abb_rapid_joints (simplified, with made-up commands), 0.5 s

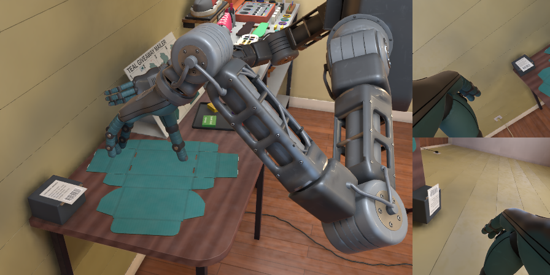R joints 44 20 -58 84 16 -20 -40, 694 30 1130, 93 2 -36, 2 99 13, 96, tips 15 -12 123, 21 106 124, 4 106 125, -13 107 122. L joints -21 59 61 123 76 -97 5, 364 522 1312, 0 0 -100, -100 0 0, 96, tips 15 12 123, 21 -106 124, 4 -106 125, -13 -107 122. Torso joints 611. Base. Camera 71 1099 1741, 26 -80 -54, -95 -30 -2
T_ROB_R: MoveAbsJ [44.2,19.8,-58.0,84.0,15.9,-20.5,-39.8], v10, fine, tool0;
T_ROB_R: g_MoveTo 96.0;
T_ROB_R: Set_thumb [15.0,-12.1,123.1];
T_ROB_R: Set_index [21.1,105.7,124.2];
T_ROB_R: Set_middle [4.0,106.3,125.3];
T_ROB_R: Set_ring [-12.5,106.7,121.6];
T_ROB_L: MoveAbsJ [-21.4,59.2,60.9,123.1,76.2,-97.4,5.4], v10, fine, tool0;
T_ROB_L: g_MoveTo 96.0;
T_ROB_L: Set_thumb [15.0,12.0,123.1];
T_ROB_L: Set_index [21.1,-105.7,124.2];
T_ROB_L: Set_middle [4.0,-106.2,125.3];
T_ROB_L: Set_ring [-12.5,-106.9,121.5];
Set_torso [610.7];
Set_base [0.0,0.0,0.0];

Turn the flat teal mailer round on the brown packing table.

T_ROB_R: MoveAbsJ [37.4,20.9,-51.3,78.8,35.2,-40.5,-17.2], v400, fine, tool0;
T_ROB_R: Set_thumb [14.9,-12.0,123.1];
T_ROB_R: Set_ring [-12.6,106.7,121.6];
Set_base [0.0,-0.1,0.0];
